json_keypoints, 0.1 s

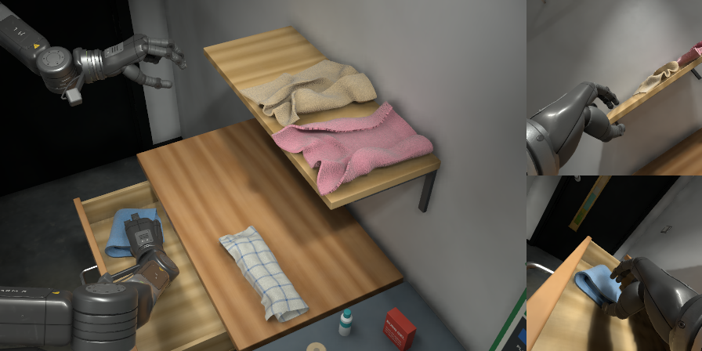R 480 31 726, 6 54 -84, 8 83 55, 50, tips 15 14 124, 24 79 125, 6 79 125, -10 41 66, -21 39 59. L 630 75 1126, 79 -21 -57, -55 15 -82, 40, tips 15 -19 124, 24 -75 125, 6 -75 125, -10 -40 66, -21 -39 59. Base. Camera 348 -911 1771, 32 66 -68, 89 -45 -1
{"right": {"points": [471.8, -33.9, 826.2, 476.9, 2.0, 706.5, 482.3, 60.6, 744.9], "thumb": [14.8, 13.9, 124.3], "index": [23.7, 79.0, 125.1], "middle": [6.3, 79.4, 125.2], "ring": [-9.9, 40.5, 65.7], "little": [-21.3, 39.4, 59.2]}, "left": {"points": [534.7, 99.3, 1194.8, 613.2, 79.1, 1101.4, 646.5, 70.1, 1150.7], "thumb": [14.8, -19.4, 124.3], "index": [23.8, -74.5, 125.4], "middle": [6.5, -74.6, 125.3], "ring": [-9.8, -40.4, 65.7], "little": [-21.1, -39.3, 59.4]}, "base": [0.0, 0.0, 0.000]}

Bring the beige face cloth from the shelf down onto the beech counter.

{"right": {"points": [470.6, -44.0, 841.1, 475.8, -8.2, 721.3, 481.8, 50.4, 759.8], "thumb": [14.7, 13.7, 124.1], "index": [23.7, 78.9, 125.1], "middle": [6.4, 79.3, 125.2], "ring": [-10.0, 40.6, 65.3], "little": [-21.1, 39.3, 59.2]}, "left": {"points": [534.7, 99.4, 1194.8, 613.2, 79.1, 1101.2, 646.6, 70.1, 1150.7], "thumb": [14.9, -19.4, 124.3], "ring": [-9.9, -40.4, 65.3], "little": [-20.7, -39.4, 59.4]}}
